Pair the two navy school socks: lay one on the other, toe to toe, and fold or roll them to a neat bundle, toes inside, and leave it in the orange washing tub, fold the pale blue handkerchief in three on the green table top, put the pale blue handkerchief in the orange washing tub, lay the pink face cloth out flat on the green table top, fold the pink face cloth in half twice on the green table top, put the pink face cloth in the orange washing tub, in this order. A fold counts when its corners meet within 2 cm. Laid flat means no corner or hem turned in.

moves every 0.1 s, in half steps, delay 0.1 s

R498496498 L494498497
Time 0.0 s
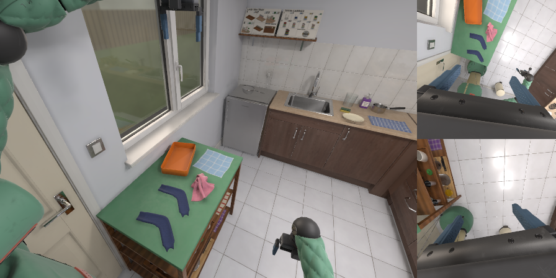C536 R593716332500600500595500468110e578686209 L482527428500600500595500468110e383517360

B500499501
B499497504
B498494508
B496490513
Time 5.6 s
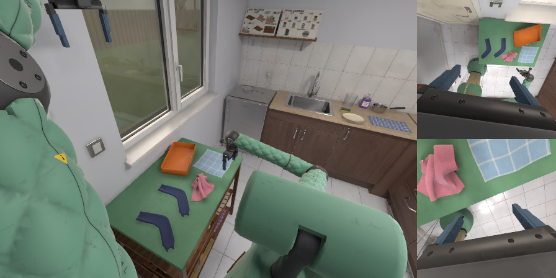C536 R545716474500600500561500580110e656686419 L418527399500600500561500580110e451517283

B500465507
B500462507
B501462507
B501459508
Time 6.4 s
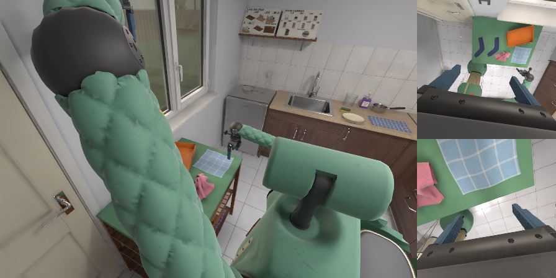C536 R554716500500600500557500582110e668686451 L432527420500600500557500582110e469517305

B501453509
B501453509
B501452510
B501453509
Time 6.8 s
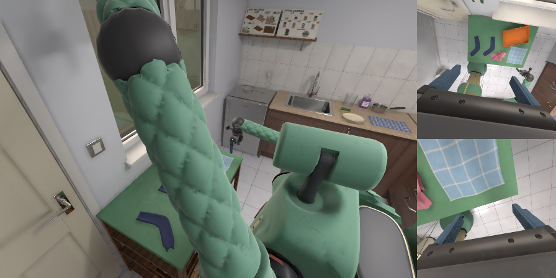C536 R560716517500600500554500584110e674686470 L440527433500600500554500584110e480517319

B501451509
B501453509
B501454510
B501453510
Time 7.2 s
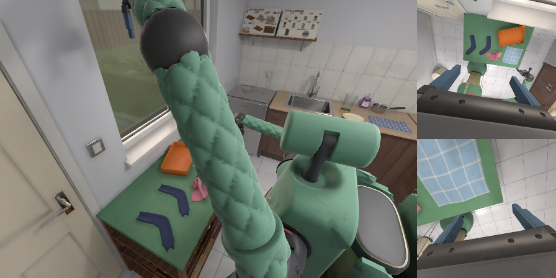C536 R565716533500600500552500585110e680686490 L447527446500600500552500585110e490517333

B501454509
B501455509
B501457508
B501458508
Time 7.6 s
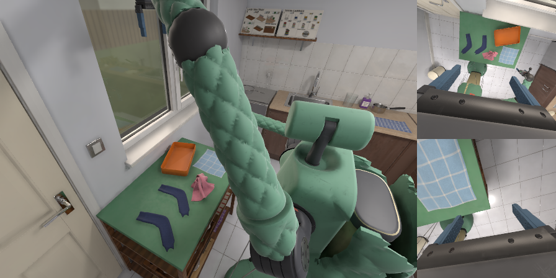C536 R569716549500600500550500587110e686686509 L453527459500600500550500587110e500517347

B501459508
B500460508
B500463508
B501464507
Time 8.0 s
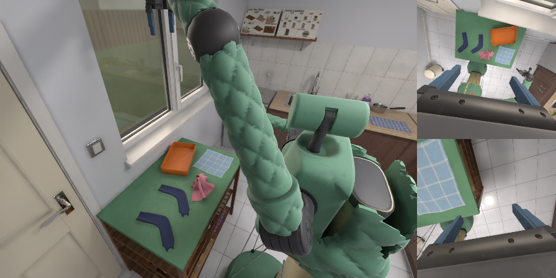C536 R572716564500600500548500588110e690686526 L459527470500600500548500588110e508517360

B501467506
B501469506
B500471506
B500473506
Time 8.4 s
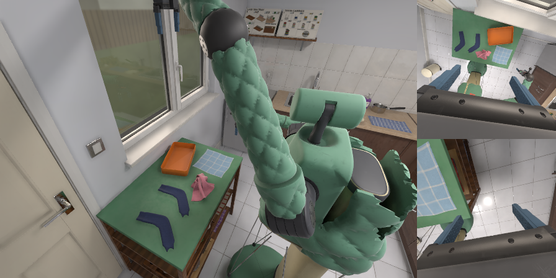C536 R575716575500600500546500589110e693686541 L463527480500600500546500589110e515517370

B501477505
B501480504
B500482503
B500484503
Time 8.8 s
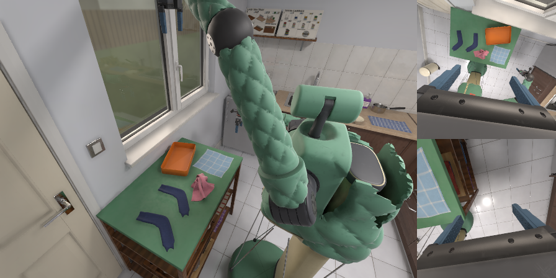C536 R576716583500600500545500589110e695686551 L466527486500600500545500589110e519517378

B500487503
B500490502
B500494501
hold
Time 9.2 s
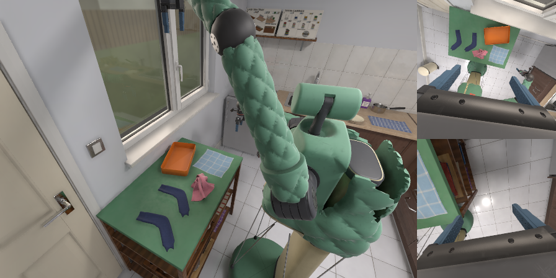C536 R577716588500600500544500590110e697686557 L468527490500600500544500590110e522517382

hold
hold
hold
hold
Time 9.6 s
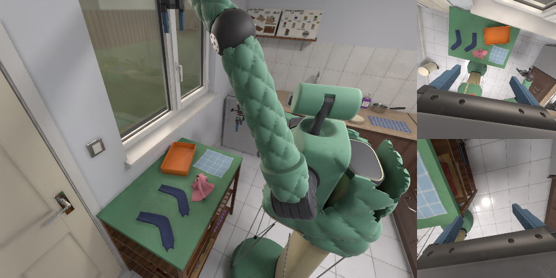C536 R577715587500600500544500590110e697686557 L467526489500600500544500590110e522517383

L504498498
hold
L500500496502498498500
L498506498
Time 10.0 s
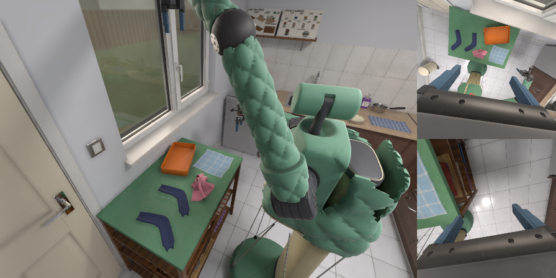C536 R577716588500600500544500590110e697686557 L468527490500600500544500590110e522517383

L498512502504496496500
L497516508507492495500
L497522512509490493500
L498528516511488491500
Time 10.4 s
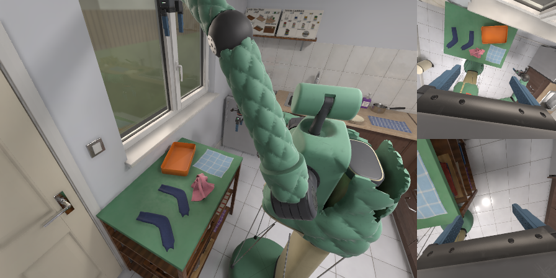C536 R577716588500600500544500590110e697686557 L467530492503600504540495592110e520517382

L498532518513486487500
L498534522514484485500
L498538524514482483500e455532512
L501540528516478479500e449534507
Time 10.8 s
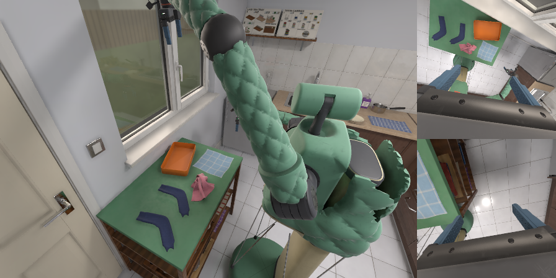C536 R577716588500600500544500590110e697686557 L466538497512598513529484594110e515519380

L503542528517476476500e449534505
L507542531517474474500e451534505
L509542533517470470500e445538503
L511538531516466465500e444540500
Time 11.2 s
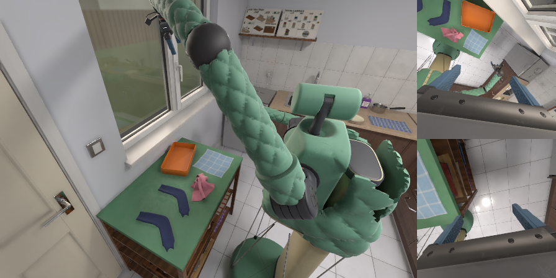C536 R577716588500600500544500590110e697686557 L466547505525593527507470595110e506524377

L513538531514464459500e442544498
L515536532513462455500e440546496
L515532532511460451500e437550492
L515526530509458447500e437552490
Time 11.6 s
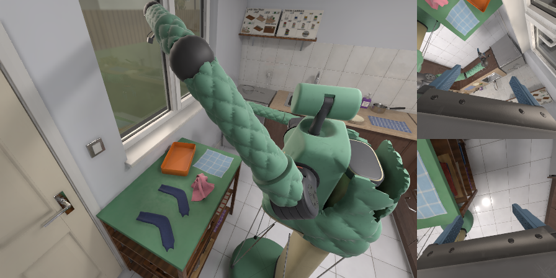C536 R577716588500600500544500590110e697686557 L469555513542579544472465589110e496530371

L516520526508458442500e439554488
L514518521504458438500e437558486
L512512517501458434500e437562484
L509508513499458430500e440564480
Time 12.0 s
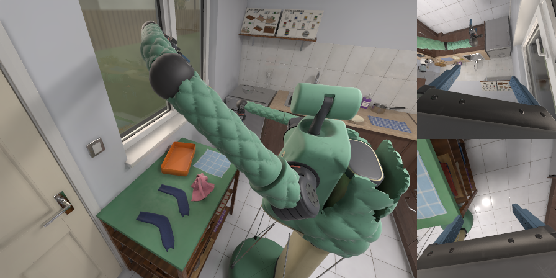C536 R577716588500600500544500590110e697686557 L472561519554557562434483573110e483539364

L503504508495458425500e440568478
L498502504492460421500e442570476
L492502499490460415500e442574472
L487502493488462414500e447574471
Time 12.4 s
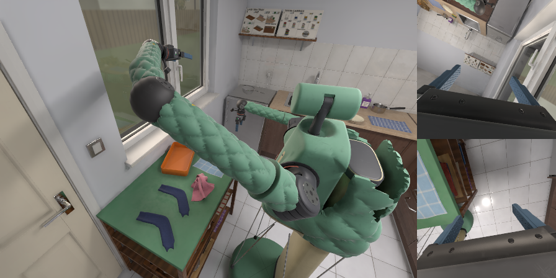C536 R577716588500600500544500590110e697686557 L472562522557532576418523552110e472551356

L481504486485464410500e449574469
L478506480485468408500e453576467
L474510475483470406500e455578465
L469516471481472404500e459578464
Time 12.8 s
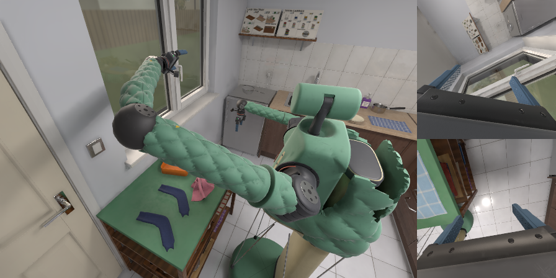C536 R577716588500600500544500590110e697686557 L467564519545503589447581524110e462565345

L467522465483474406500e464576462
L468530459483476406500e468576459
L468536455481476404500e472576459
L467546448482476402500e476574457
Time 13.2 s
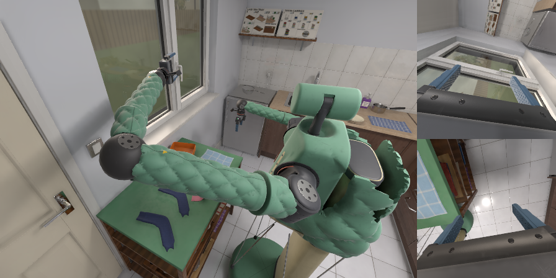C536 R577716588500600500544500590110e697686557 L460570512524491597511599506110e455580334

L467556446481478404500e480574456
L466574442482476402500e482576454
L462598436478470399500e485580450
L463624432475468405500e489580453
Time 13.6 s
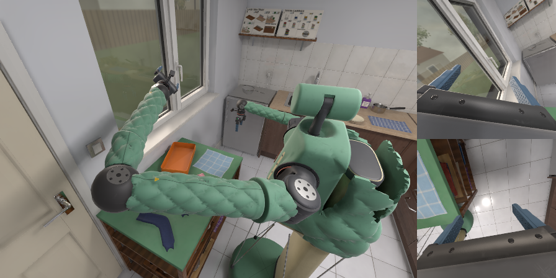C536 R577716588500600500544500590110e697687557 L452584501501496600573568502110e451595322

L464646434472466417500e492574459
L466664436469466429500
L472680435466464436500
L479690432461466446500e498566480
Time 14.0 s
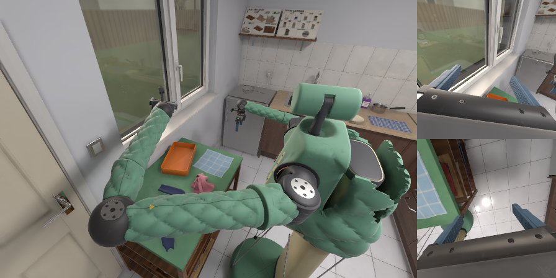C536 R577716588500600500544500590110e697686557 L445616488481523596597518515110e449612310

L487696426456468453500e498570480
L496690419456470461500e500564482
L509684414455474465500e501562488
L519674409455476467500e501554486
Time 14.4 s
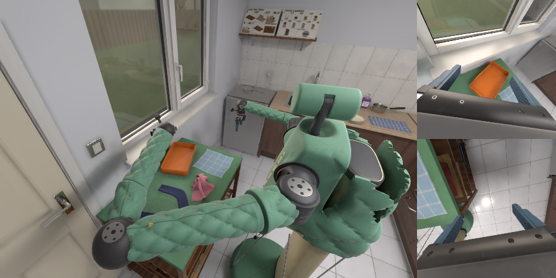C536 R577716588500600500544500590110e697686557 L442652475474553581594495534110e450627304

L527654408459478470500e505552488
L536644403457480472500e505554488
L540628403458482474500e505544486
L544620406460484476500e505546488
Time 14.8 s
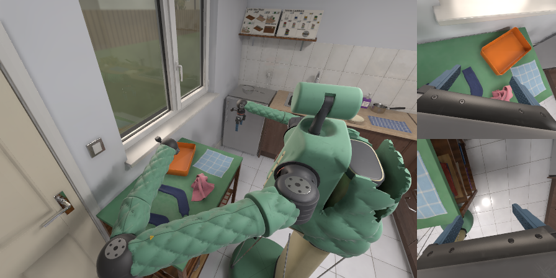C536 R577716588500600500544500590110e697685557 L448691453479583552583488554110e451638299

L543594414464486480500e505538492
L545588414466490482500e507538491
L544572420470492483500e509538493
L541560428471492485500e506532499
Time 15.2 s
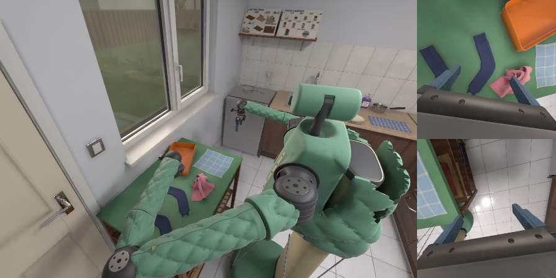C536 R577716588500600500544500590110e697687557 L457710436487594530577491563110e453647294

L539552436473494487500e504528502
L534544441477494490500e504524500
L529530451481496490500e502516498
L526526456485496492500e502514496
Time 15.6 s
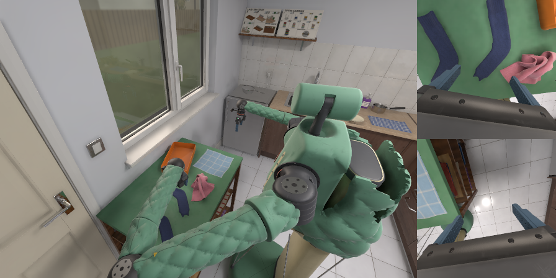C536 R577716588500600500544500590110e697686557 L465721423495599511573496569110e455652292

L519518466488498495500e502512498
L515512473490498495500e502512504
L510506483
hold
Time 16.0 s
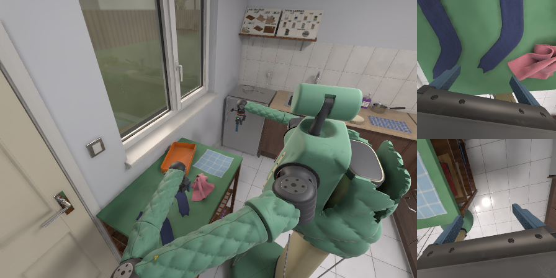C536 R577716588500600500544500590110e697686557 L469726415500600501571500570110e456654290

L502500496498500500500
hold
hold
hold
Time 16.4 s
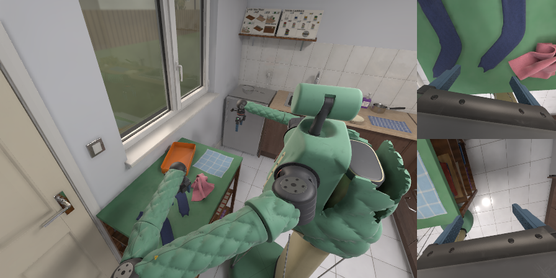C536 R577716588500600500544500590110e697686557 L470727415500600500571500570110e456655290

hold
L500496496
L502494496
L502496496
hold
L500498496
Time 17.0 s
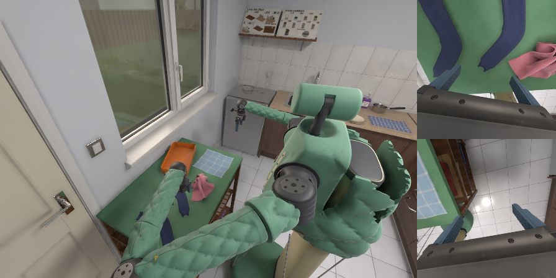C536 R577716588500600500544500590110e697686557 L470726414500600500571500570110e456655290

hold
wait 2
R498498496
R497500494498498502500
R495502491
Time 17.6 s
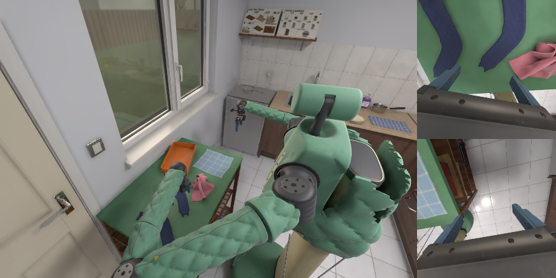C536 R577716587500600500544500590110e697686557 L470726414500600500571500570110e456655290

R493504489496498502500e485508505
R491504489496498502500e483512504
R487506489496496504500e483512504
R485510484494496503500e481512504
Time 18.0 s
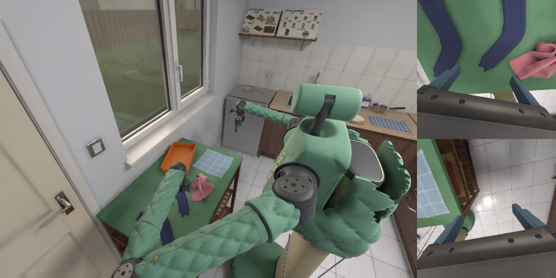C536 R575718586499600497542504591110e696688557 L470727414500600500571500570110e456655290

R484512482494496503500e480514504
R480510480491494505500e476518504
R476512478491492505500e474520503
R472512477491492505500e472522503
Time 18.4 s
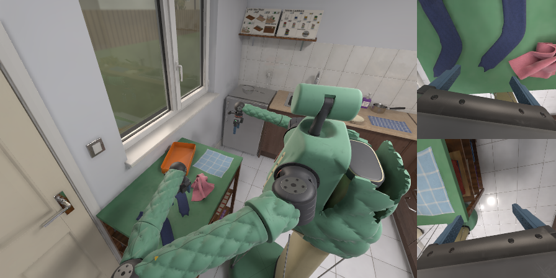C536 R570721582496599490538510592110e693692556 L470727414500600500571500570110e456655290

R469514473489492507500e468524503
R465514470489492507500e466528501
R463514468489492507500e462530500
R459514466487490507500e458530502
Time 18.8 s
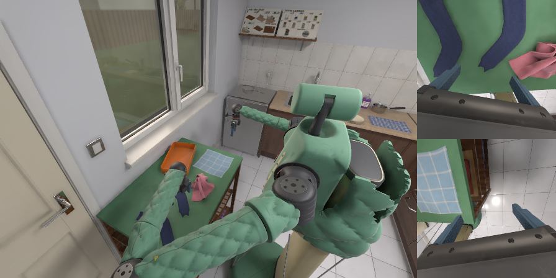C536 R563724577493598483532519593110e688697556 L470726414500600500571500570110e456655290

R454514461487488509500e454532501
R452512459487488509500
R448510457487488509500
R444508454487486511500
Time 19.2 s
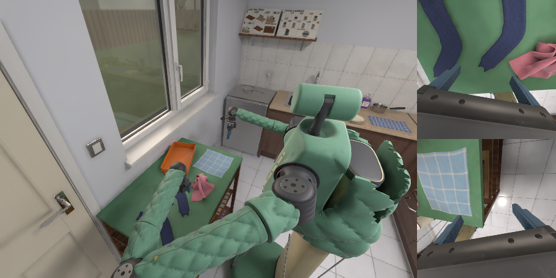C536 R553728570489596473523529593110e680703556 L470727414500600500571500570110e456655290

R439506450487484511500
R437502447487484511500e436532500
R433500443487484513500e432528501
R432498441487482513500e428528501
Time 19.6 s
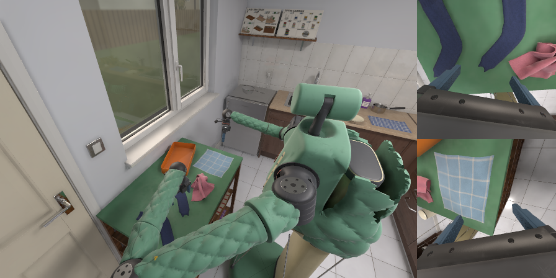C536 R540730559486591462510539591110e669710555 L470727414500600500571500570110e456655290

R428494437487480513500e422528498
R426492432487478513500e418526498
R423490424488474515500e414524497
R424492420490470515500e412522497
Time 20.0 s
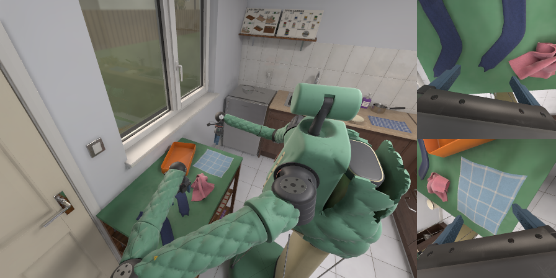C536 R524730546485586451492548587110e655715556 L470727414500600500571500570110e456654290

R424492416492468517500e408516497
R422494418494466518500e408512497
R422496420498464520500e404508496
R419496422500464520500e402506494
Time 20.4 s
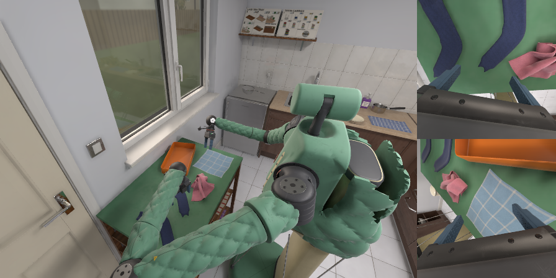C536 R507729529488582443465550579110e638718555 L470727414500600500571500570110e456655290

R421496424502464520500e402500494
R423494422502464520500e400496492
R424492418504464520500e398490492
R426492418504464520500e398486492
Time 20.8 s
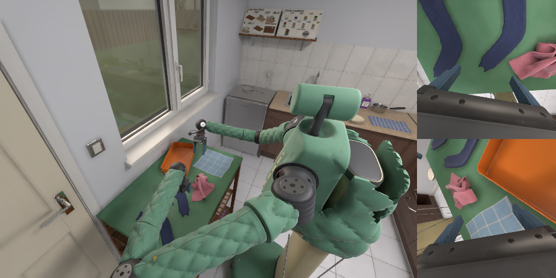C536 R490729512492581442438542566110e618718555 L470727414500600500571500570110e456655290

R430490421504462520500e400480490
R434488421506462521500e401476488
R437486421508462519500e401470488
R441486422508462519500e401466488
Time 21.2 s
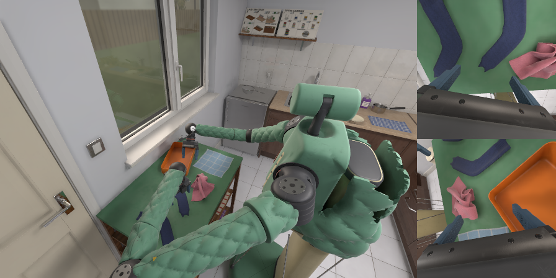C536 R475727496497582443417529547110e599713553 L469727414500600500571500570110e456654290

R445486426508464519500e407464487
R449486429510464517500e409460485
R451486431510464517500e409456483
R454486435510464517500e413452483
